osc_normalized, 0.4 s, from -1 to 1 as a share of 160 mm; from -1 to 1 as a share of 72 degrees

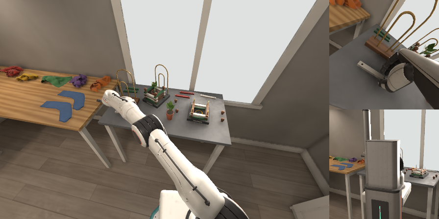R 743 501 32, -1 -1 -100, 98 -20 0, 25, tips 21 43 177, 30 89 178, 6 90 178, -18 91 173, -39 93 155. Base. Camera 24 163 791, 71 3 -70, 4 -100 0

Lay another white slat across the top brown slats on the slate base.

[0.003, 0.001, -0.064, 0.000, 0.000, 0.000, 0.62, 0.000, 0.000, 0.000, 0.000, 0.000, 0.000, 0.000, 0.000, 0.000, 0.000, 0.000, 0.000, 0.000, 0.000, 0.000, 0.000, 0.000, 0.000]
